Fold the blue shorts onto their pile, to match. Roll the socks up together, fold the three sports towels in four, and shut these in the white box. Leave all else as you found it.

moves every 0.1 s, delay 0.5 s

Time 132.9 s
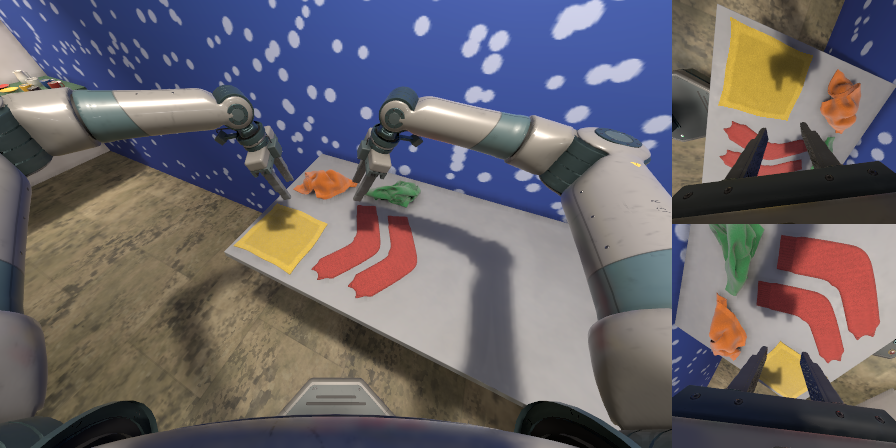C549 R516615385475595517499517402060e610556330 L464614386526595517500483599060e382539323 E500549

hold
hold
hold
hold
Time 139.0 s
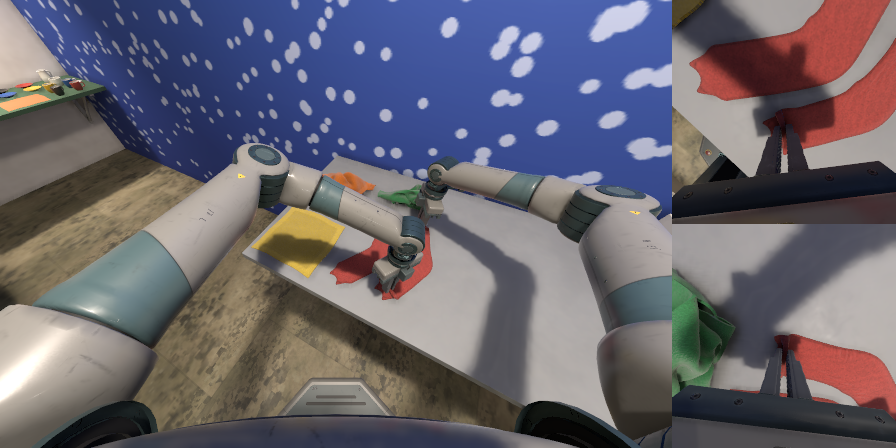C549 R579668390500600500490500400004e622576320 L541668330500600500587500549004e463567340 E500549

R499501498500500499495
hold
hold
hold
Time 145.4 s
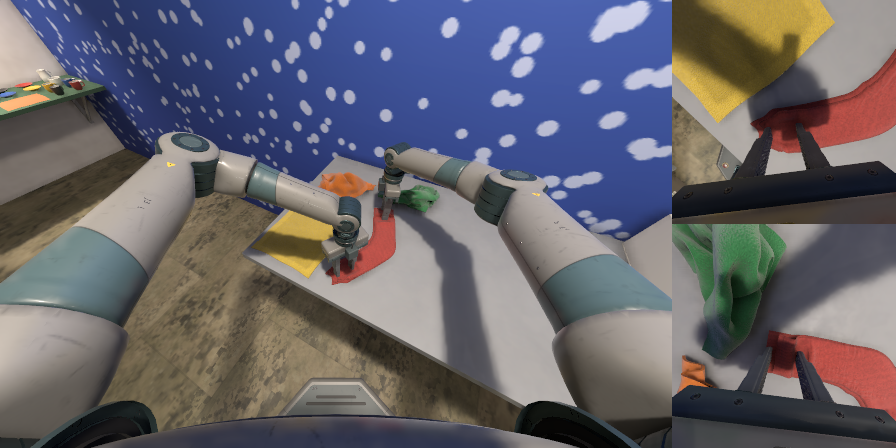C549 R549664409500600500490500400044e589577335 L506667345500600500587500549044e430563342 E500549

hold
hold
R504495495500501501503 L500503500
R508491491501502502505 L501507500
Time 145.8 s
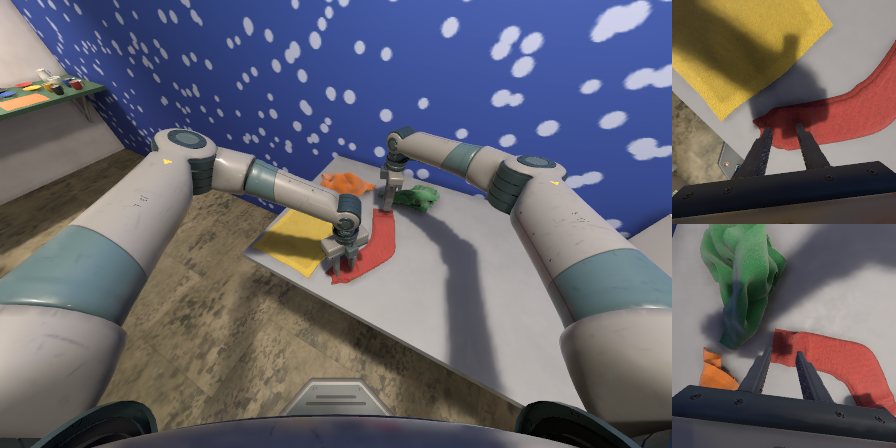C549 R549653410500600501490501400044e592570336 L506665345500600500587500549044e429561342 E500549

R514487487502503504500 L502509500
R516485484503503505503 L503508500500500500493
R519482482504503506500 L503505500
R519481481504503506500 L502502500501500500490
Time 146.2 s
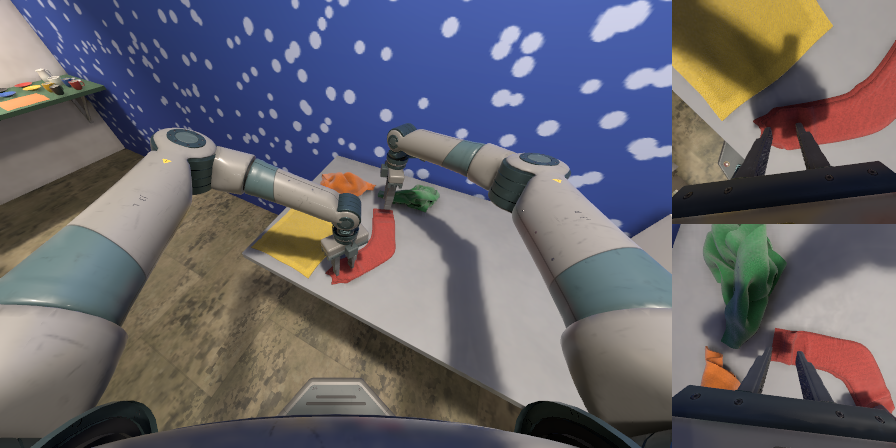C549 R549652409499600500490500400047e592569336 L506665345500600500587500549044e429561342 E500549

R521480480504503507500 L502502500500500500490
R522479479504504507505 L501502500500500500495
R523478479504504508500 L501502501
R523478478504504508500 L501502500500500500492
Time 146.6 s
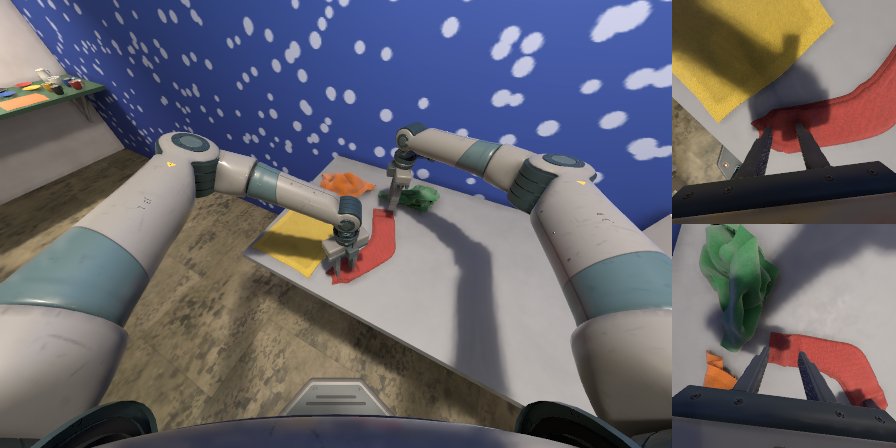C549 R554648405495600503487503401052e606568331 L507667345500600500587500549037e430563342 E500549

R523478478504504508500 L502502500
R523478478504504507505 L501502500500500500494e504501500
R523477478504504507500 L501502500e504501500
R522478479503504507503 L501502500500500500495e503502500
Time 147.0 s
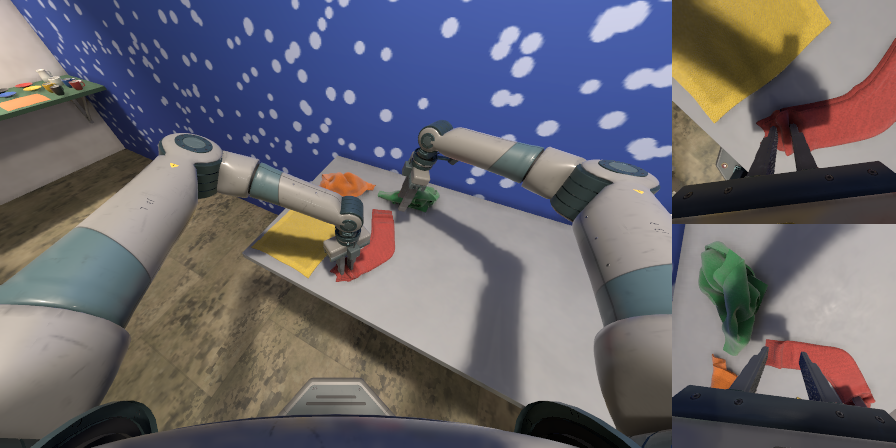C549 R562641398487599510482507402057e622566321 L508667346500600500587500549023e431564342 E500549

R521479480503503507500 L502502501e503503500
R520480482503503507500 Le503503500
R518482483503503506500 L501502501
R516483484503503505505 L500502500
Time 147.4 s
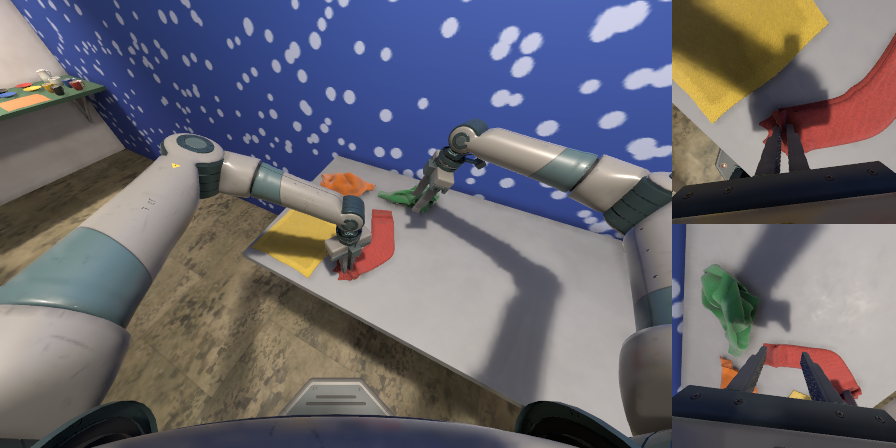C549 R571634391479596516476511404062e636564309 L509668347500600500587500549010e432563342 E500549

R513486486503502504500
R510488489502502504500
R506492493
hold
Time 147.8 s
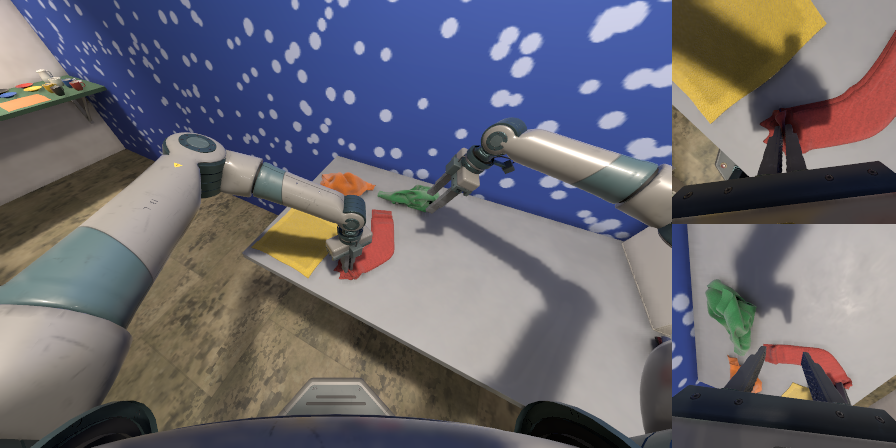C549 R579626384471593522471513405065e646563297 L509668347500600500587500549007e433563343 E500549

hold
hold
hold
L501493501500499500500
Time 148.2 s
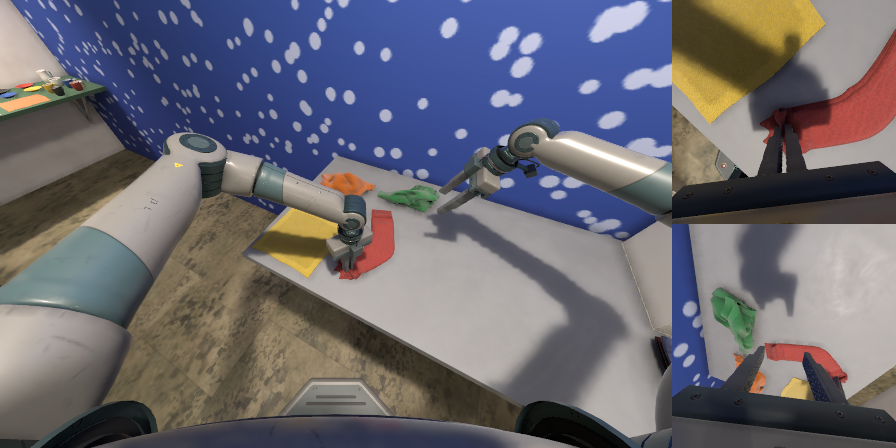C549 R583622380467591526467515407070e651562290 L509668347500600500587500549007e433563343 E500549

L503484504
L506473507500498500500
L507466508500497500500
Re499500502 L508462509501496500500e504476501
L508460509500496500500e505476502
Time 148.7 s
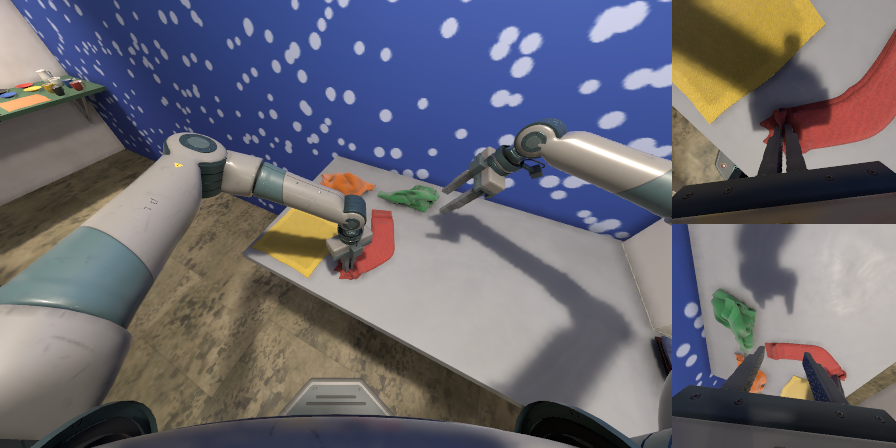C549 R584621379467591526467514407070e651562290 L509668347500600500587500549006e433563343 E500549

L507461509500497500500e505478501
L507463509500497500500e506480500
L506468508e506484500
R499500499 L505476505500498500500e503488499
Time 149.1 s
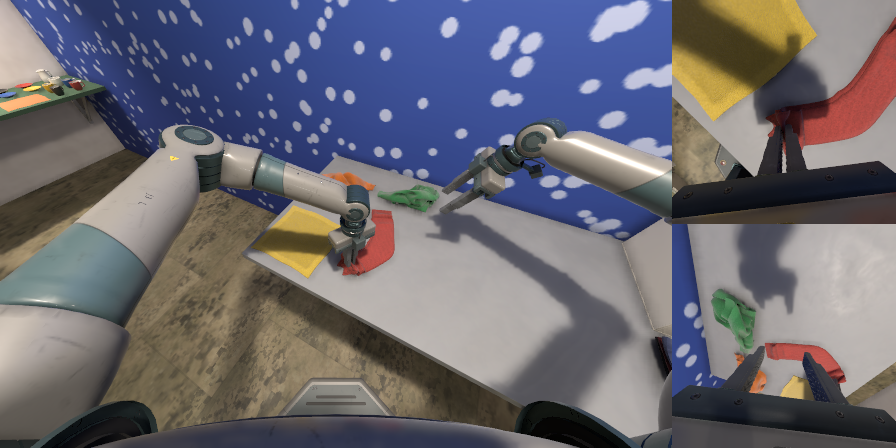C549 R584621379467591526467514407070e651561289 L512658350500600500586500552006e433557343 E500549

Re499501502 L502483503e504493500
Le503497500
L499496500
L499500499
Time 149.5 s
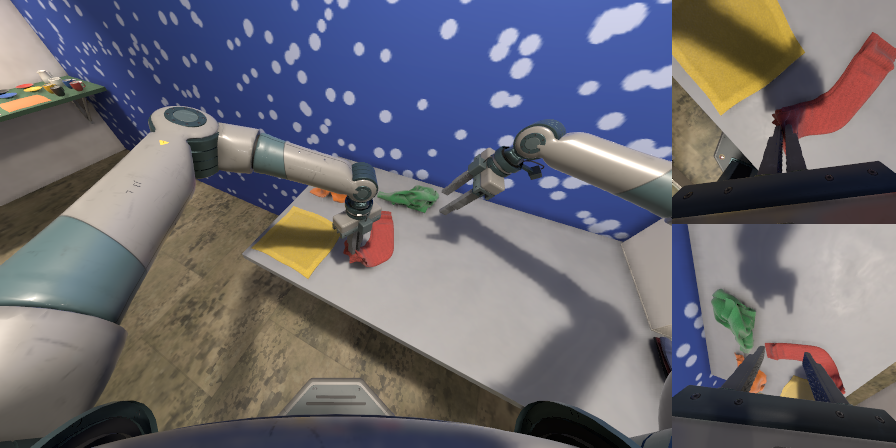C549 R584622379467591526467514407070e651562289 L515645354500600500584500555006e435549343 E500549

hold
hold
hold
hold
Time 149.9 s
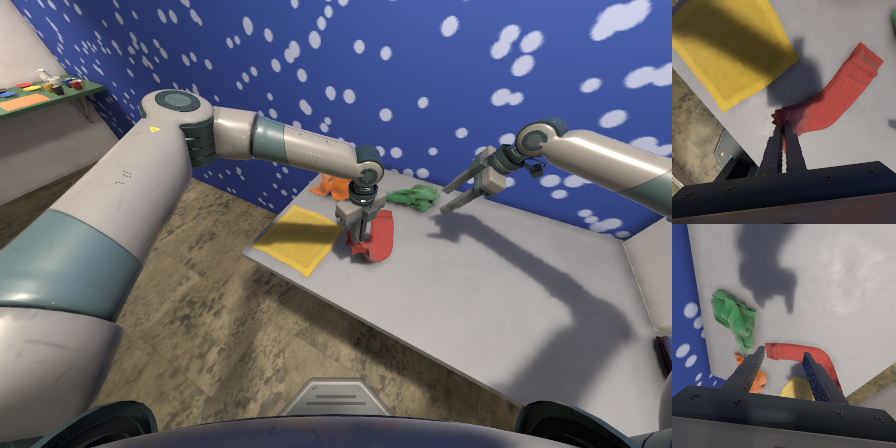C549 R584621379467591526467514407070e651561289 L516639355500600500583500556006e435546343 E500549

R499496499 L499496499
R499490499e499492502 L499491499e500494500
R499483499e499485502 L499484499e501487500
R499476499e499480502 L499477499e500481500
R499473498e499479502 L499473498e500478500
R499474498e499478502 L499473499e500478500
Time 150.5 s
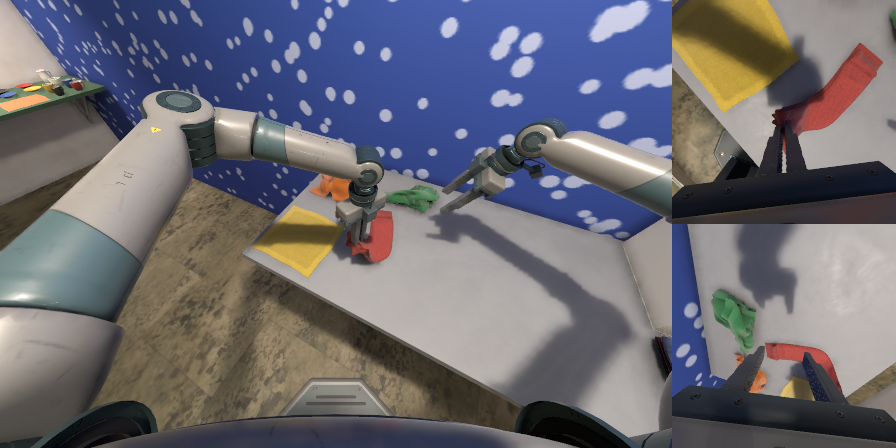C549 R584621379467591526467514407070e651561289 L516639355500600500583500556006e435546343 E500549

R499477499e499479502 L499477499e500479501
R499476499e499478502 L499476499e501478501
R499473499e499475502 L499474499e501476500
R499475499e499477502 L499475499e501479500
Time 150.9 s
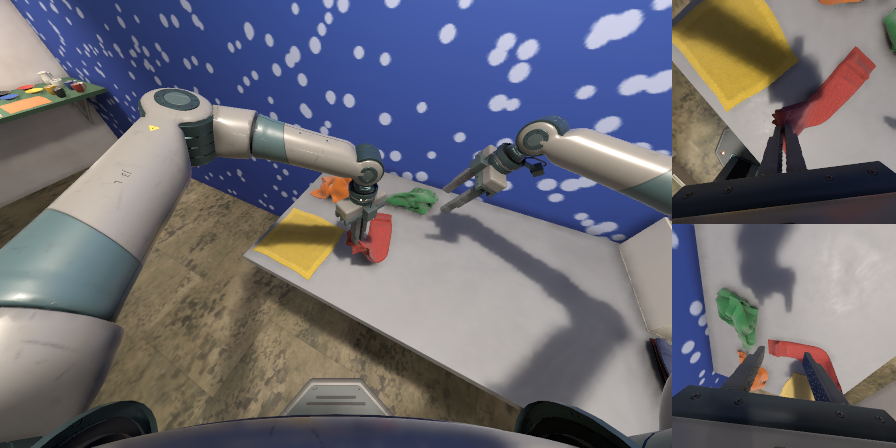C549 R584619379467591526467514407070e651560289 L516638355500600500583500556006e435545343 E500549

R499479499e499481502 L499479498e501482500
R499481499e499484502 L499482498e500484501
R499477499e499480502 L499478499e500480501
R499474499e499476502 L499475499e501477501
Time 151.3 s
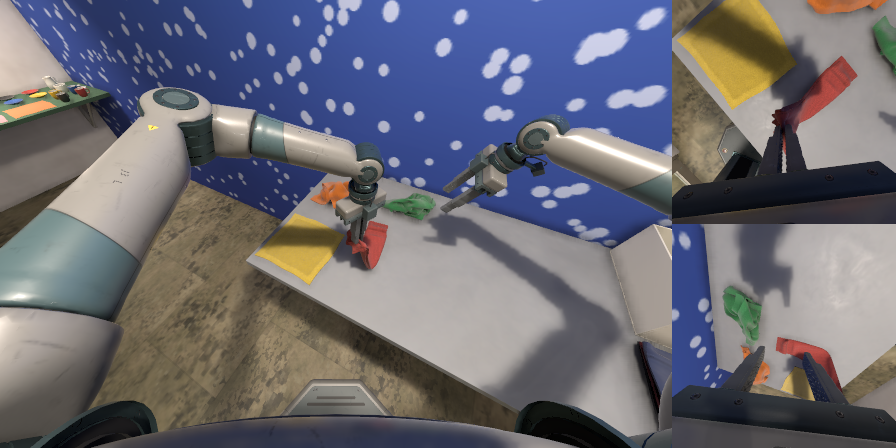C549 R584619379467591526467514407070e651560289 L516638355500600500583500556006e435545343 E500549

R498472498e499474502 L499472499e501475500
R498475498e499477502 L499475499e501478500
R499477499e499479502 L499477499e501480500
R499479499e499481502 L499479499e501481501
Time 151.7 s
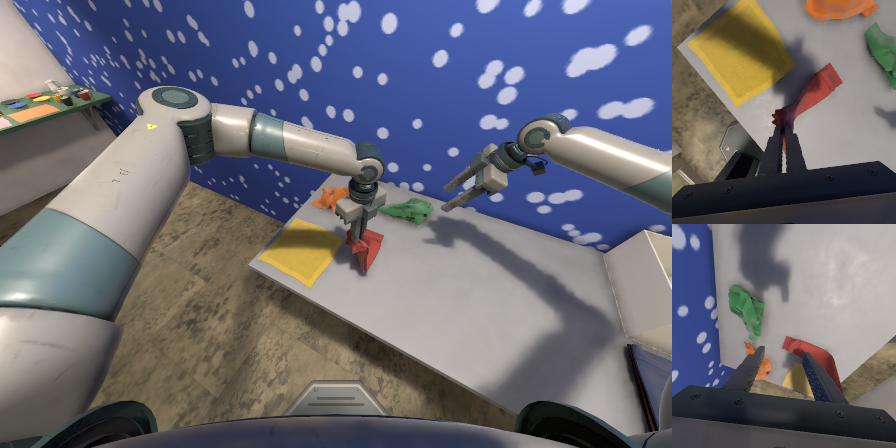C549 R584619379467591526467514407070e651561289 L516638355500600500583500556006e435546342 E500549

R499477499e499478502 L499477499e501479501
R499476499e499476502 L499476499e501477501
R499478499e499476502 L499478498e502479501
R499484498e499483502 L499484498e502485501
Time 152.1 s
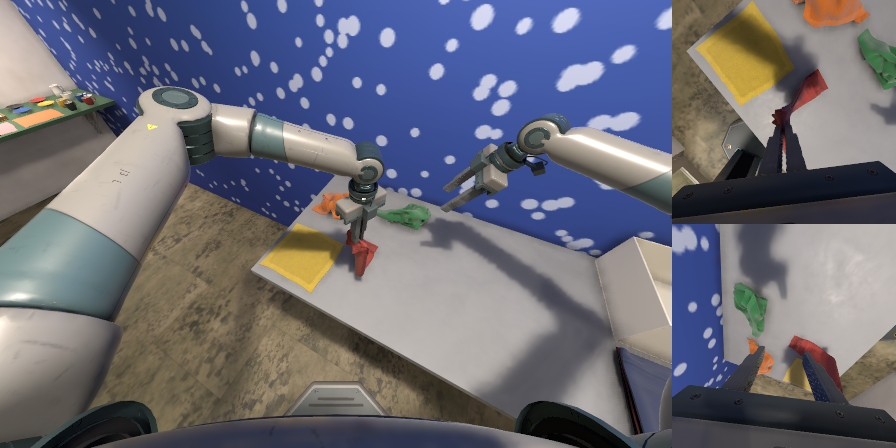C549 R584619379467591526467514407070e651560289 L516637355500600500583500556006e435545343 E500549

R499491498e500491501 Le502494501
hold
L499498500
hold
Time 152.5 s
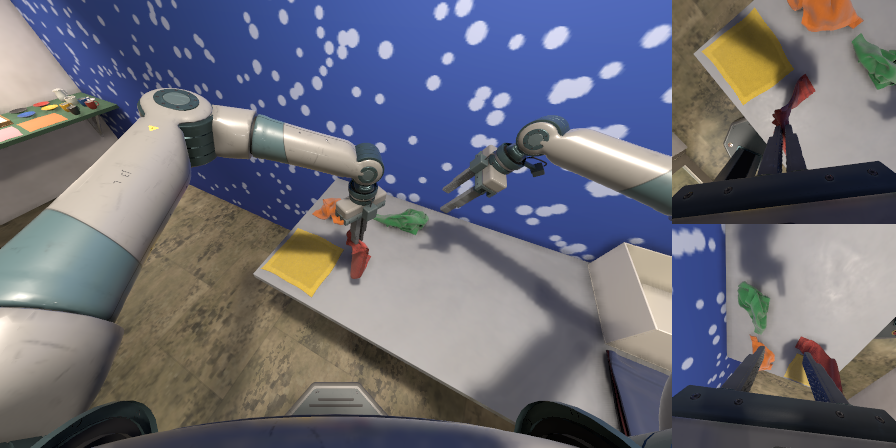C549 R584620379467591526467514407070e651560289 L516639355500600500583500556006e435546343 E500549

R498498499
hold
hold
hold
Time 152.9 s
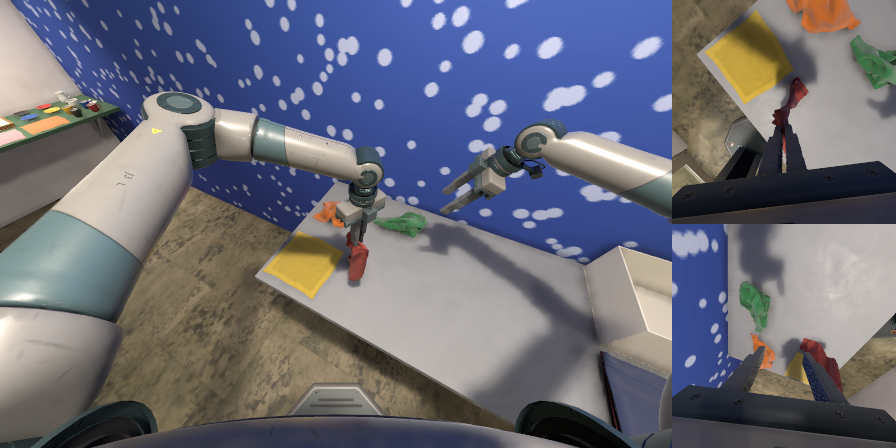C549 R584621379467591526467514407070e651560289 L516640355500600500583500556006e435546343 E500549

R499498499
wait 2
L499491501500498500500
L499481505500497500500
L500470509500496500500
L501463511500495500500e502480498
L502459513500494499500e502476497
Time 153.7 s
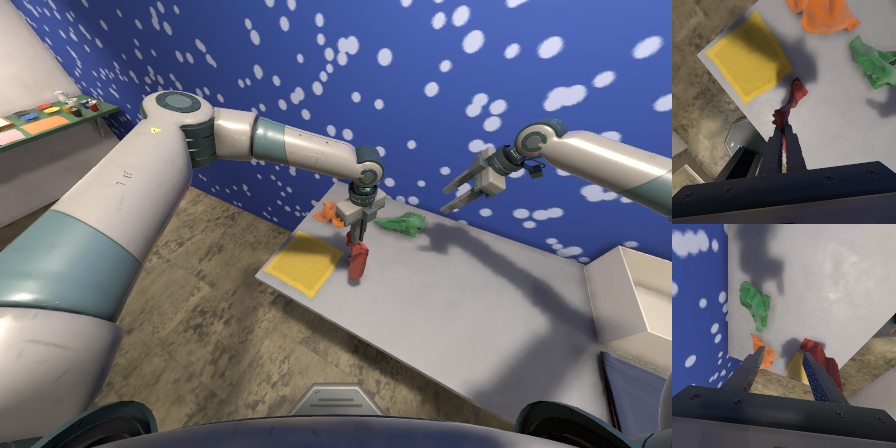C549 R584621379467591526467514407070e651560289 L516639355500600500583500556006e435546343 E500549

L502455514500494500500e504477497
L501456515500493500500e504479497
L500457515500493500500e505480497
L499462515501493500500
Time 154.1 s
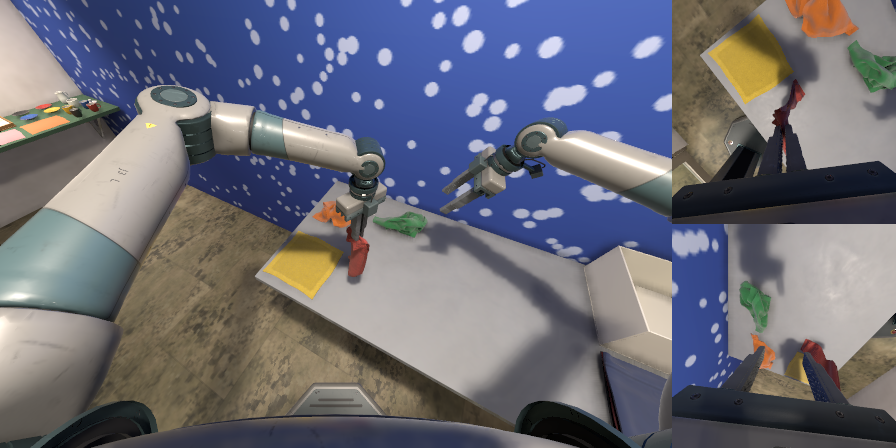C549 R584621379467591526467514407070e651560289 L516633357500600500581500559006e435542342 E500549

L498467515501494500500
L496473515500495500500
L492478516500495500500
L487482518500495500500
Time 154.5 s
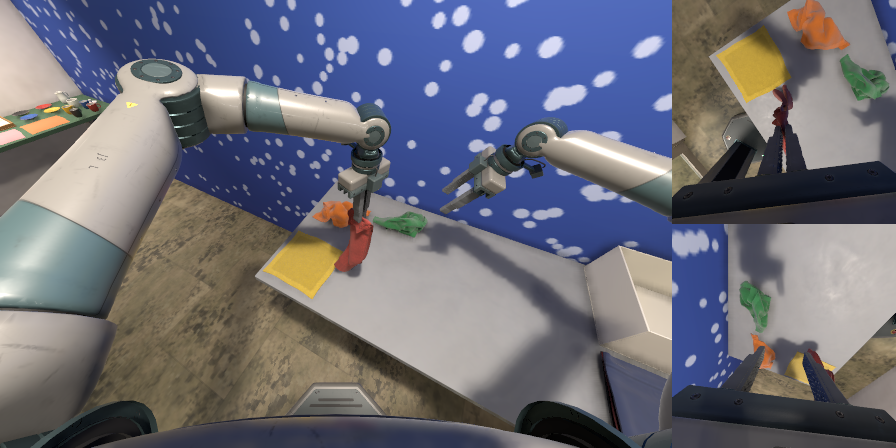C549 R584621379467591526467514407070e651560289 L517616363500600500575500566006e436533341 E500549

L482483519500495500500
L477484521501495500500
L474485523501495500500
L472487524501495500500e489497498
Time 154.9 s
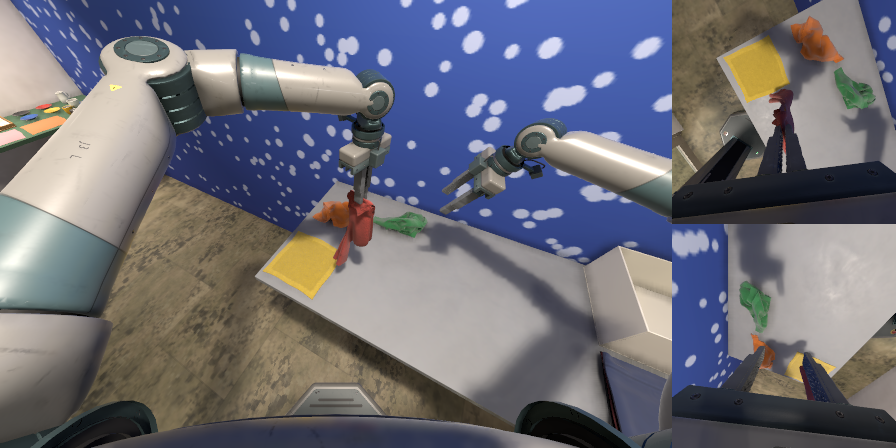C549 R584621379467591526467514407070e651560289 L516606369500600500571500571006e436528340 E500549

L471489525500495500500e491497498
L472491525500496500500
L473494525500497500500
L473496526501497500500
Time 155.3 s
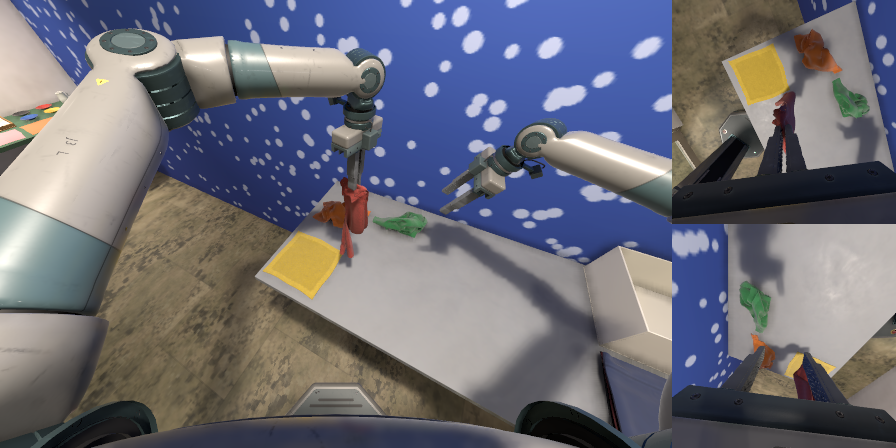C549 R584621379467591526467514407070e651560289 L510601376500600500566500575006e432527339 E500549

L474498528501497500500
L474499530
L474500531500498500500
L473500532
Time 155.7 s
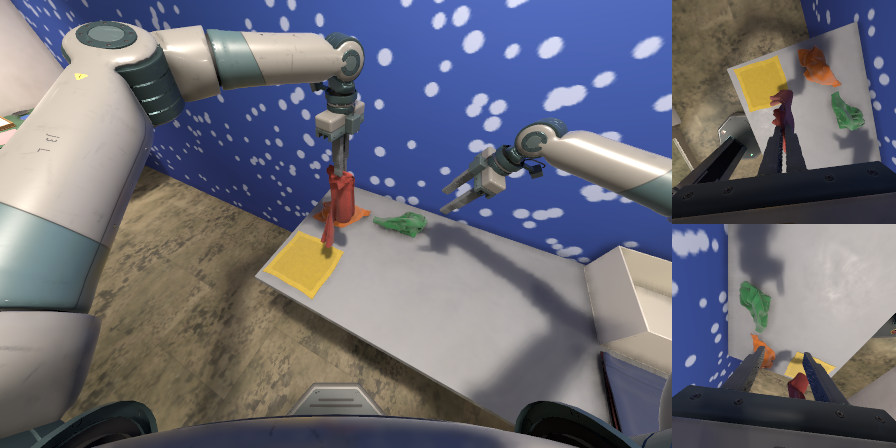C549 R584621379467591526467514407070e651560289 L501597386500600500562500578006e428526339 E500549

L474499533501498501500e515507503
L475499532
L476499530
L479499525501499500500
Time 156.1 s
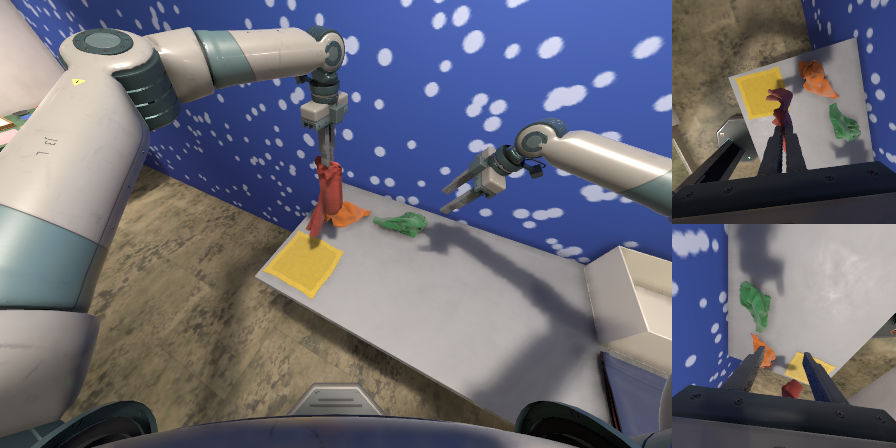C549 R584621379467591526467514407070e652560289 L492596397501600500560499580006e427529339 E500549

L483499521
L488498513
hold
hold
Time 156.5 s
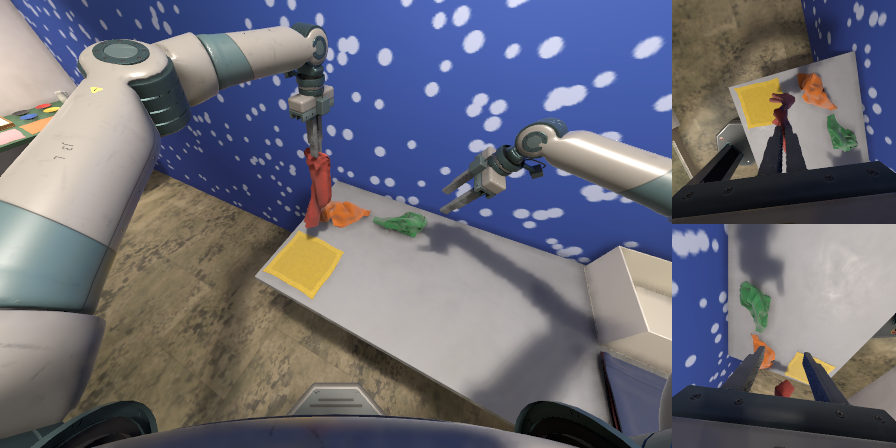C549 R584621379467591526467514407070e652560289 L483596409500600500558500581006e431531340 E500549

L498499498
L498499498500499500500
hold
hold
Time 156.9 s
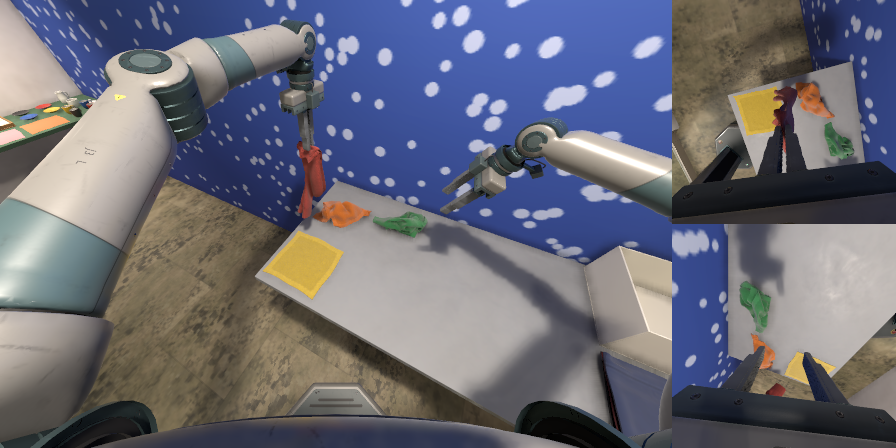C549 R584621379467591526467514407070e652560289 L478596416500600500558500582006e435533341 E500549

hold
hold
hold
E502493
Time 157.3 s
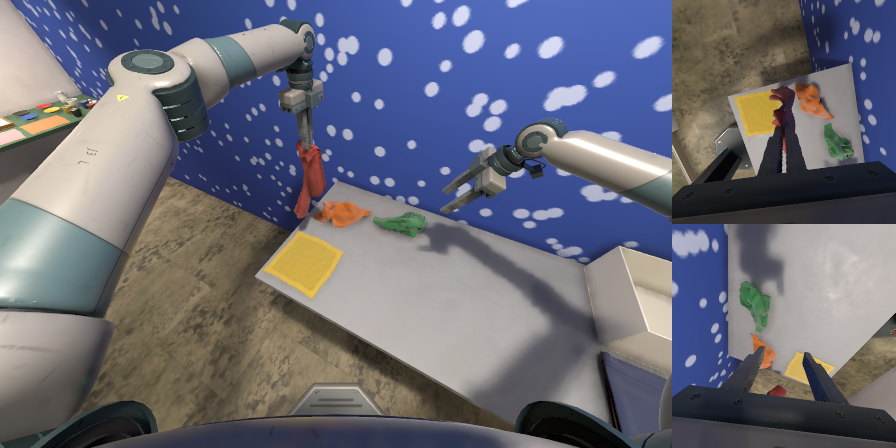C549 R584621379467591526467514407070e652560289 L477596417500600501557500582006e436533341 E500549

E508477
E512464
E512466
hold
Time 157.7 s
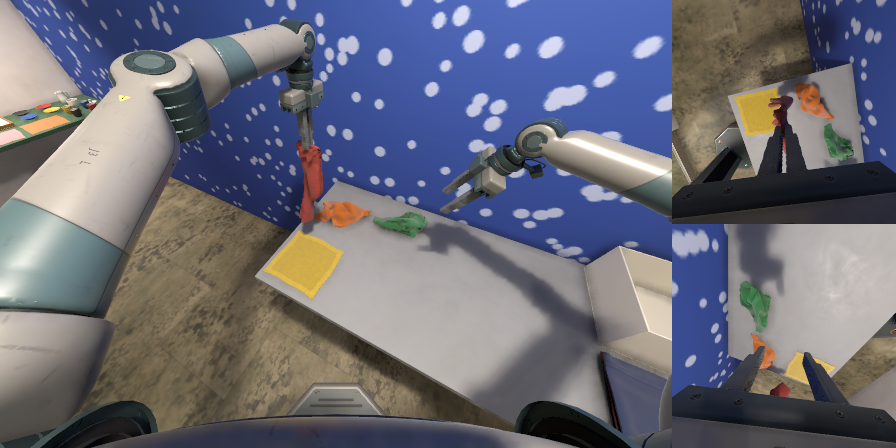C549 R584621379467591526467514407070e651560289 L477596416500600500557500582006e436533341 E500549

hold
hold
hold
hold
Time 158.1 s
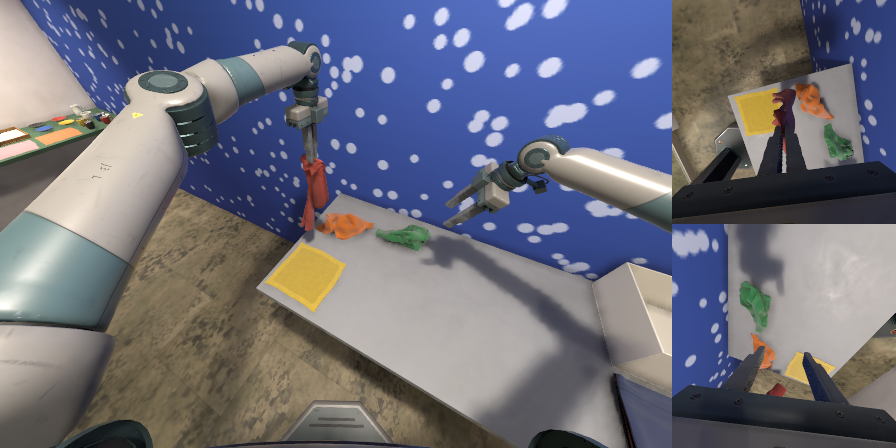C543 R589623375467591527464514408070e653562283 L483598416500600500560500580006e439535342 E502543

hold
hold
hold
hold
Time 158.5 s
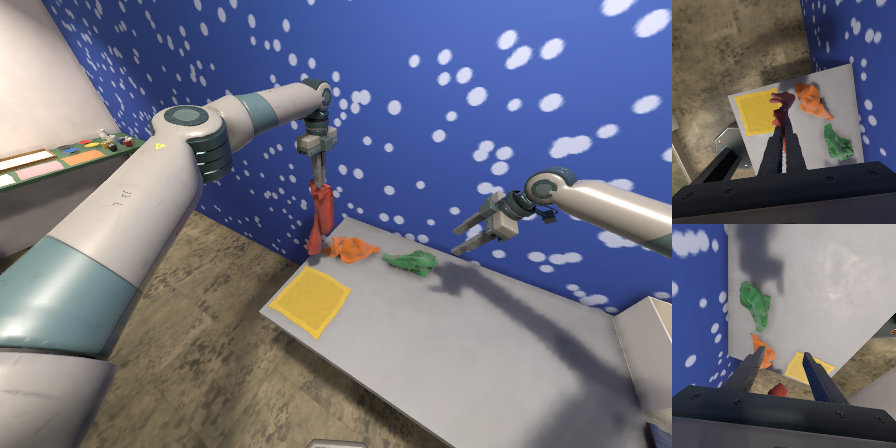C540 R591624373468591527462514408070e654563279 L487599416500600500561500579006e441536342 E503540

hold
hold
hold
hold
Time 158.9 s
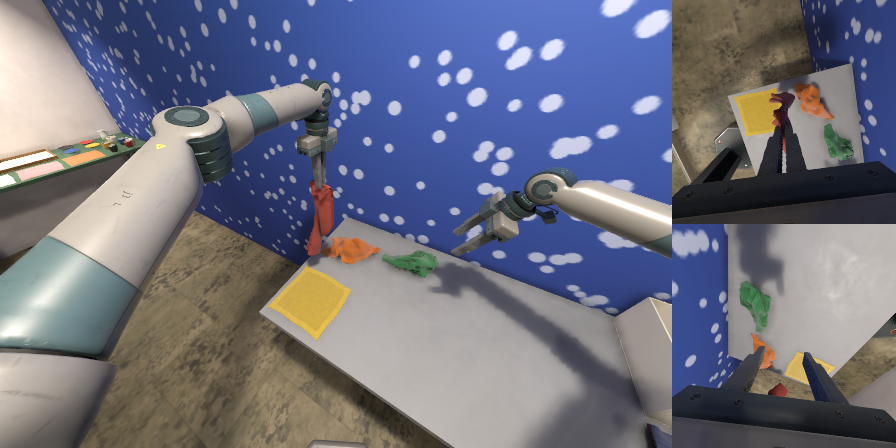C540 R591624373468591527462514408070e654563279 L487599416500600500561500579006e441536342 E503540

hold
hold
hold
hold
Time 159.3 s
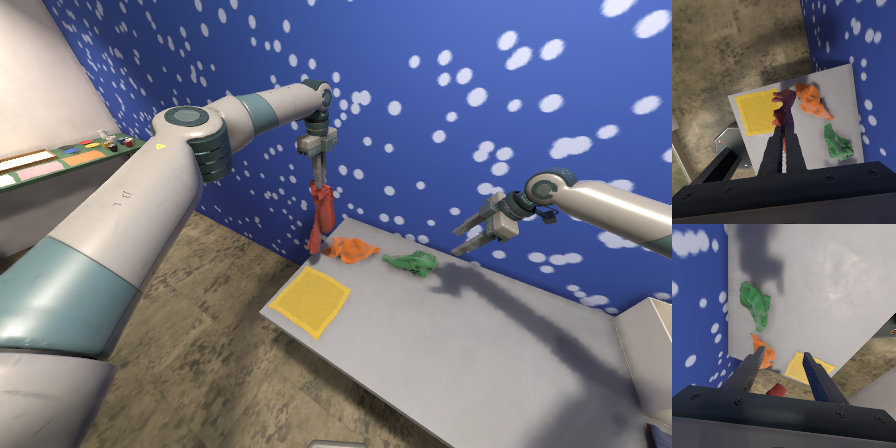C540 R591624373468591527462514408070e654563279 L487599416500600500561500579006e441536342 E503540

hold
hold
hold
hold
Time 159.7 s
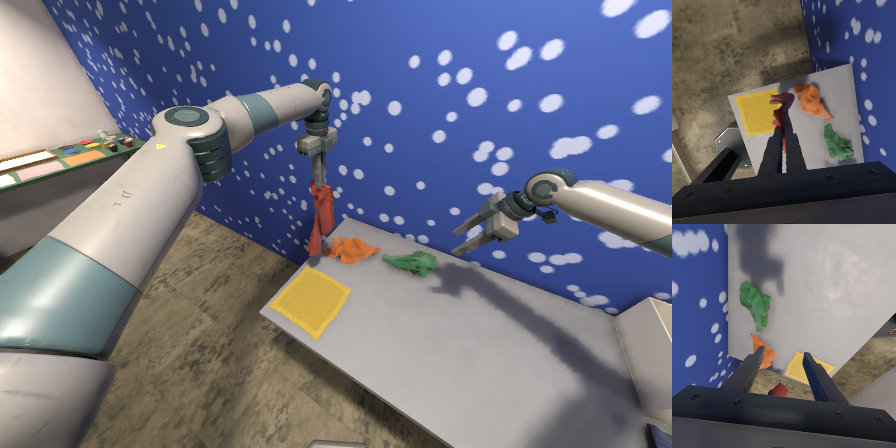C540 R591624373468591527462514408070e654563279 L487599416500600500561500579006e441536342 E503540

hold
hold
hold
hold
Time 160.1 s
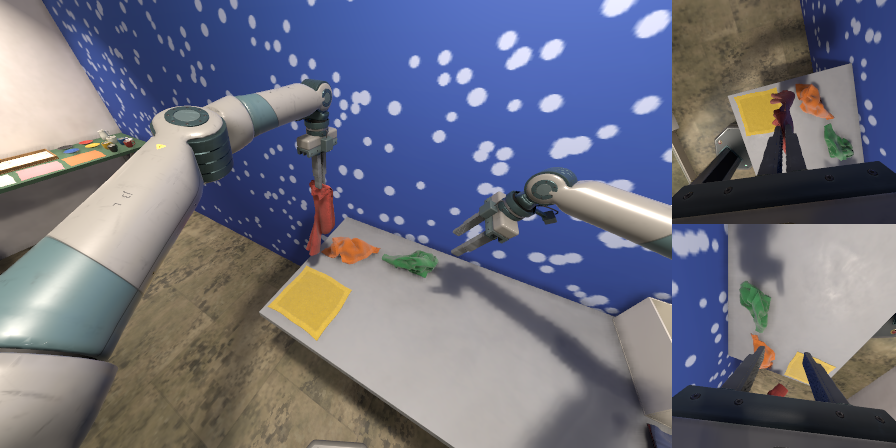C540 R591624373468591527462514408070e654563279 L487599416500600500561500579006e441536342 E503540

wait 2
R499499499501499499500
R499500500
R500501501503498497500
R500502502504496496500
R501503503505494495500
R501504505506493493500
R502504506507492492500
R502504507508491491500
R502504508509490490500
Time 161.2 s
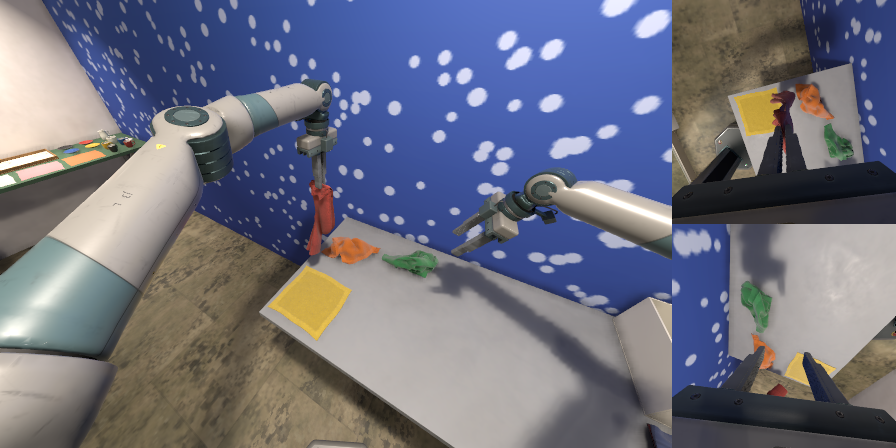C540 R592624373469591529464517408070e654563279 L487599416500600500561500579006e441536342 E503540

R501504510510488488500e496508506
R501503511511487487500e495510507
R500503513512485485500
R500502514514484484500
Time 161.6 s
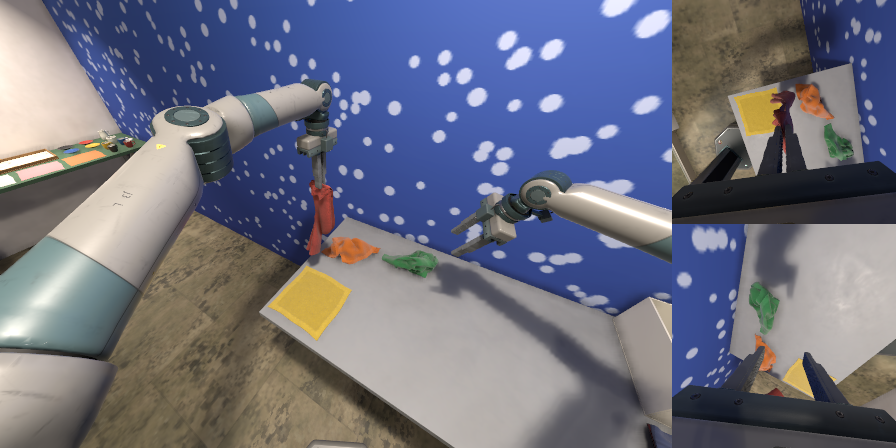C540 R593626375474591533475526407070e654564280 L487599416500600500561500579006e441536342 E503540

R498500514515483483500
R497498515515482482500e496509505
R494495516516481481500e495511506
R492493517516480480500e495512506
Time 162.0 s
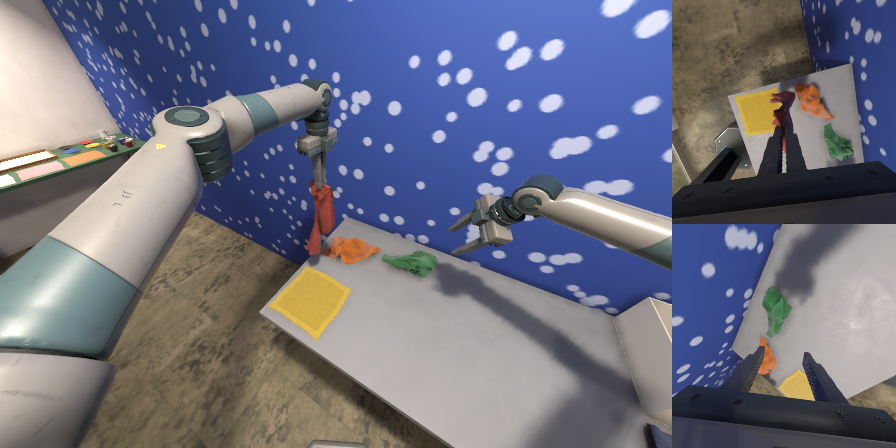C540 R594628379482590541494540409070e653566281 L487599416500600500561500579006e441536342 E503540

R489490516517479479500e495510506
R486486517518478478500e495510506
R483483516520478477500e495510505
R480480516521478476500e495511505
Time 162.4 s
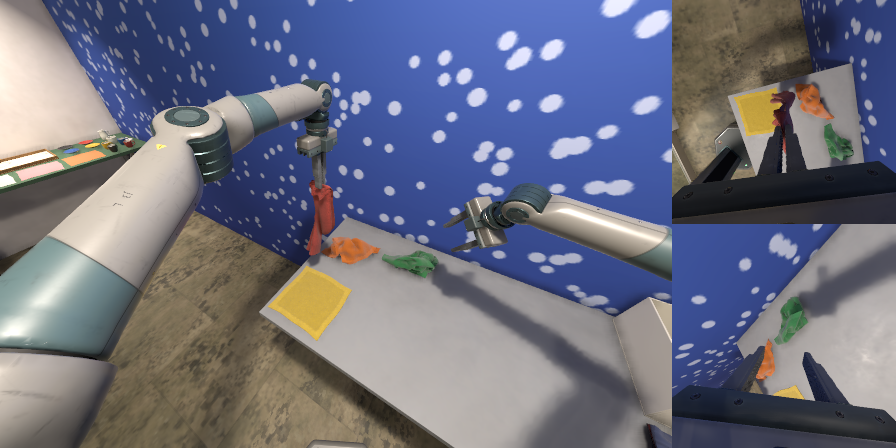C540 R593629385491584553523554419070e652569282 L487599416500600500561500579006e441536342 E503540

R478475515522478475500e495510505
R476471515522478474500e495512505
R474465514524479473500e494513505
R473461513525480473500e495512504
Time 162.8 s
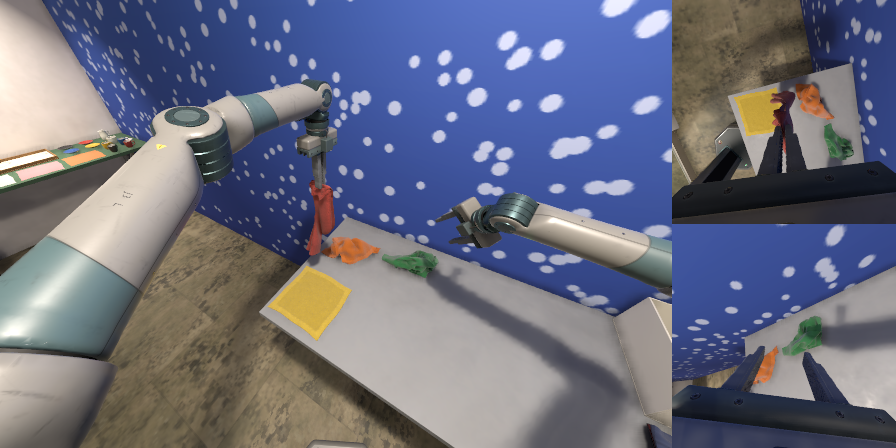C540 R590625392495573568558558442070e651572283 L487599416500600500561500579006e441536342 E503540

R471457511527481473500e495511504
R471454509528482473500e495510504
R469451505528483472500e494512504
R468450502529485471500
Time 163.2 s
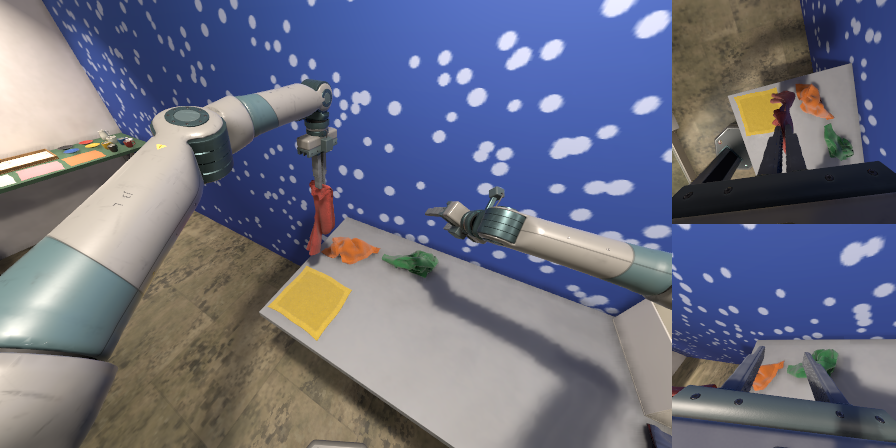C540 R582616398494554584586546477070e649576285 L487599416500600500561500579006e442536342 E503540

R467450499530487471500
R466453497530488472500
R465456496530489472500e491514507
R464460495530490472500e490517507
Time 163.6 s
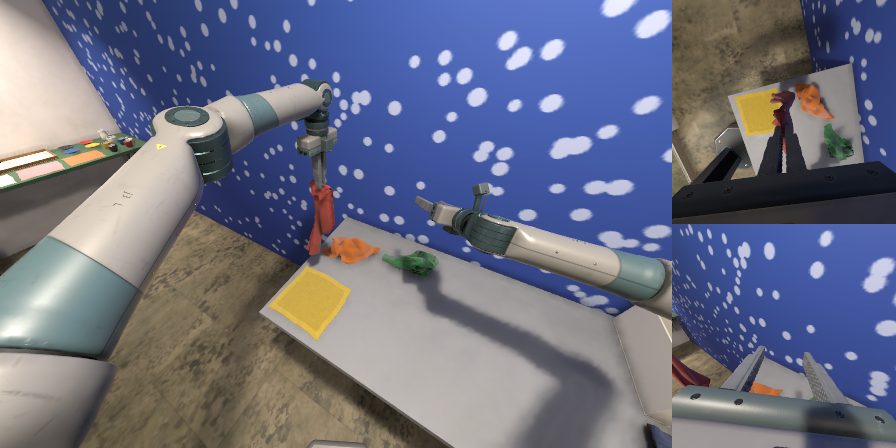C540 R571599402485524596599510513070e648579285 L487599416500600500561500579006e442536342 E503540

R464466494530492472500
R464472493529493472500
R462478491528494471500e487516510
R462484489528496471500
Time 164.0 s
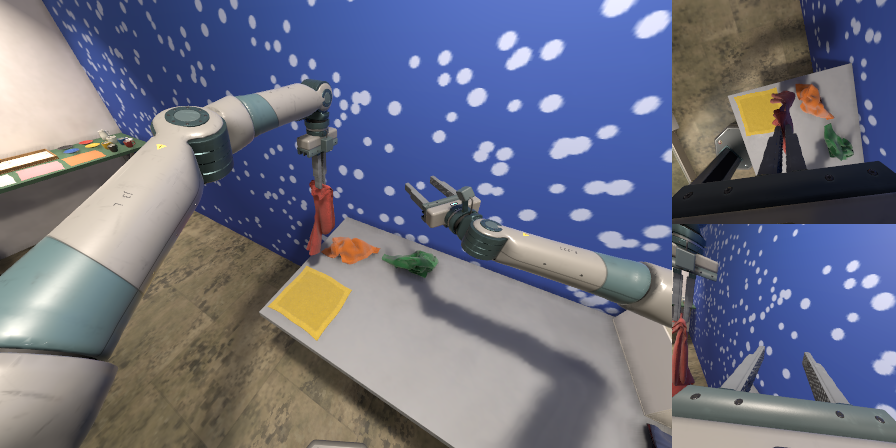C540 R561584402475499597593473524070e646582287 L487599416500600500561500579006e442536342 E503540

R462490487528497471500
R463495487527498471500e486516509
R463500487526498471500e486515509
R464505488526499471500e486516508
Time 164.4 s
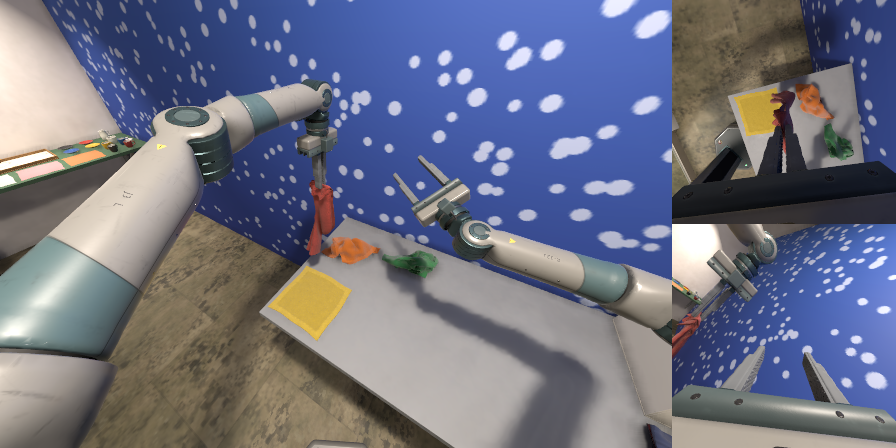C540 R547572401459474587571431513070e642587290 L487599416500600500561500579006e442536342 E503540

R466509488525500471500e486515508
R468513490524501472500e486515507
R470516491523502472500e486513507
R471520493523502473500e486513507
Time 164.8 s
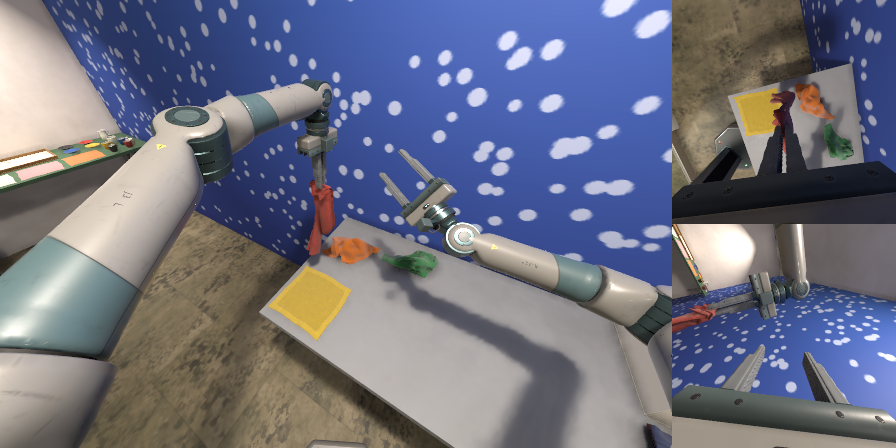C540 R535570397447465577545411491070e638592293 L487599416500600500561500579006e442536342 E503540

R473521494522502474500e487512507
R475523496521503474500e487511507
R479524498520504475500e488509506
R481524499519504476500e489508506
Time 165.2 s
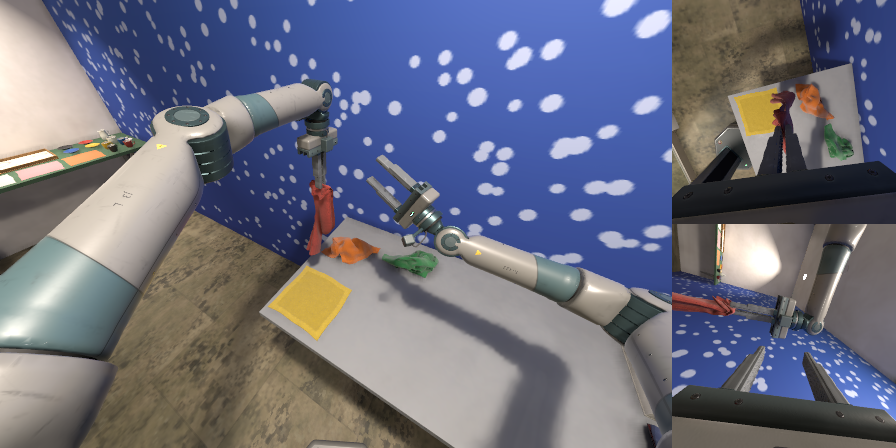C540 R524574394434464566512408462070e634598295 L487599416500600500561500579006e442536342 E503540

R483525501518504478500e489507506
R485524502517504479500e489507506
R487523503516504480500e490506506
R490522504515504481500e491505505
